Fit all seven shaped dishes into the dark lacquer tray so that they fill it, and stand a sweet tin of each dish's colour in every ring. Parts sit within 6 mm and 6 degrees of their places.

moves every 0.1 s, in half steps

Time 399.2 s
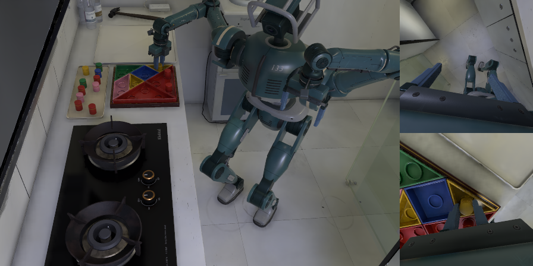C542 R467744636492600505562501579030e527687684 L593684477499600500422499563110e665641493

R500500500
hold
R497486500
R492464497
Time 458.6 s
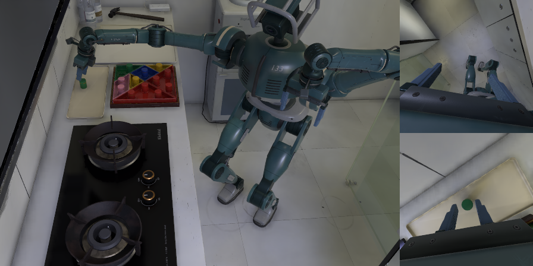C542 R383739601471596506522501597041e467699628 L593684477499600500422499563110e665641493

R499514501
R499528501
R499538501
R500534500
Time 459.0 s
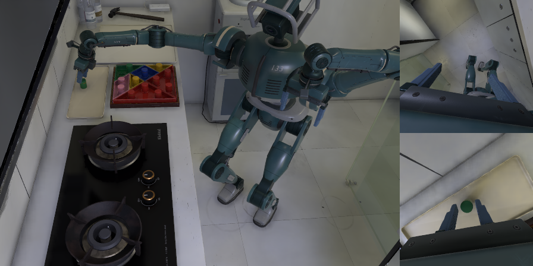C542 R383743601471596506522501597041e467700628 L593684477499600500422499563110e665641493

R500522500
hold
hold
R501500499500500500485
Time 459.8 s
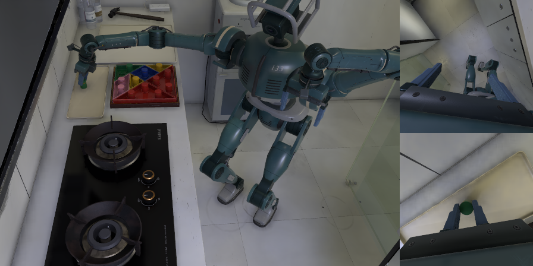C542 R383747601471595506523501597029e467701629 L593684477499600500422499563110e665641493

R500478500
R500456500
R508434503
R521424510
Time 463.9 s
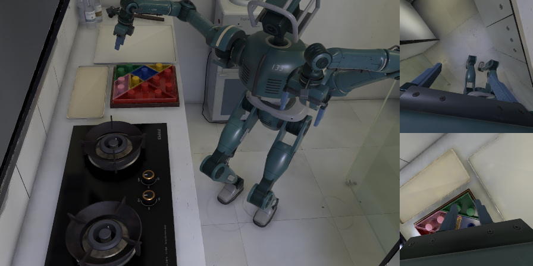C542 R421717636471596506523501597041e498687672 L593684477499600500422499563110e665640493

R496466534
R497486514
hold
hold
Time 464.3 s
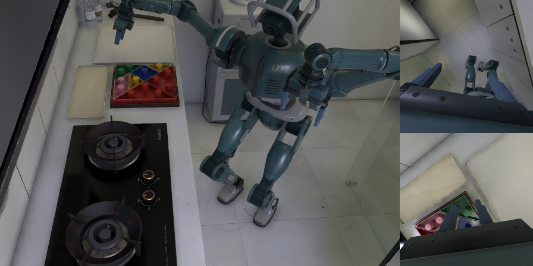C542 R421714639471595506523501597041e498687672 L593684477499600500422499563110e665641493

R500500500
hold
hold
hold
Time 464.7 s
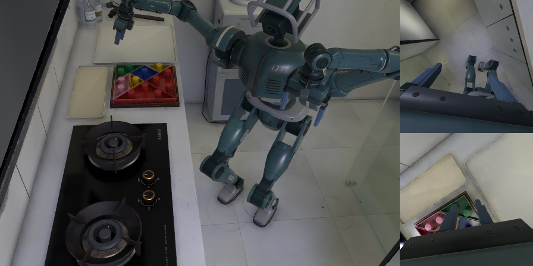C542 R421714639471595506523501597041e498687672 L593684477499600500422499563110e665641493

hold
hold
hold
hold
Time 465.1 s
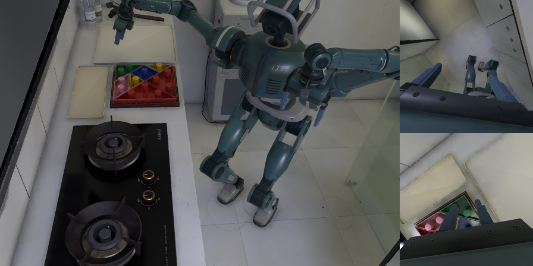C542 R421714639471595506523501597041e498687672 L593684477499600500422499563110e665641493

done
